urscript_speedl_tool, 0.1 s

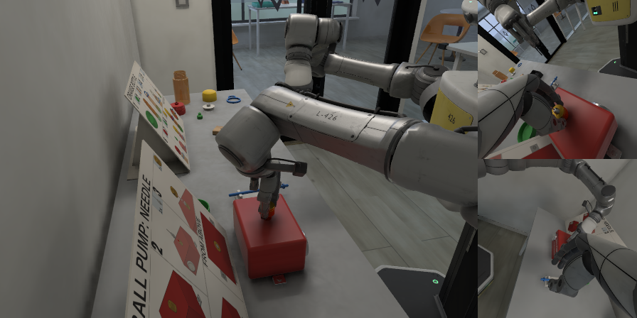R 152 343 826, 0 100 1, -17 0 -98, 30, tips 15 27 134, 26 73 135, 7 74 136, -11 44 71. L 46 431 572, -1 100 0, -27 0 -96, 24, tips 15 -30 134, 26 -71 136, 6 -71 135, -11 -46 60. Base. Camera 546, -1 48 88, 100 3 0

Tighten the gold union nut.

speedl(in_tool([0.000, 0.000, 0.000, 0.00, 0.00, 0.00]), a=5) # right
rq_move(180) # right
set_thumb([0.000, 0.000, 0.000]) # right
set_index([0.000, 0.000, 0.000]) # right
set_middle([0.000, 0.000, 0.000]) # right
set_ring([0.000, 0.000, 0.000]) # right
speedl(in_tool([0.004, -0.002, -0.001, 0.00, 0.00, 1.92]), a=5) # left
rq_move(232) # left
set_thumb([0.000, 0.000, 0.000]) # left
set_index([0.000, 0.000, 0.000]) # left
set_middle([0.000, 0.000, 0.000]) # left
set_ring([0.000, 0.000, 0.000]) # left
set_base([0.000, 0.000, 0.00])
